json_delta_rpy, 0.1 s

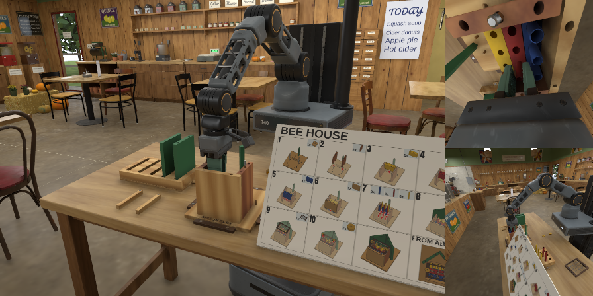R 604 53 132, -1 0 -100, 97 24 -1, 17. Base. Camera 1210 562 468, -74 -59 -33, -62 78 -3

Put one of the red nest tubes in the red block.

{"arm": {"position": {"x": 0.0, "y": 0.1, "z": -0.4}, "grip": 0.29}}
